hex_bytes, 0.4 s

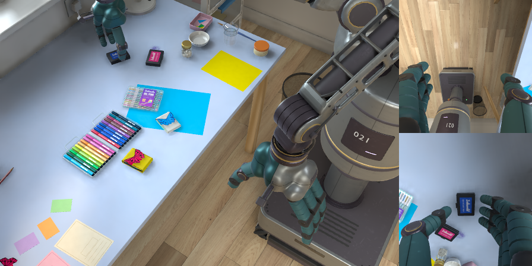R -325 1202 1373, 2 100 0, -47 1 88, 81, tips 0 -56 232, 37 53 234, 0 53 234, -37 53 234. L 207 1019 556, 0 100 0, -83 0 56, 202, tips 0 120 232, 37 -117 234, 0 -117 234, -37 -117 234. Camera 2005, 1 79 61, 100 -1 0

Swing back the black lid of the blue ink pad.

7F88058098008008009958008008008008008008008008008008008008007FF800800800800000800800800800800800800800800800800800
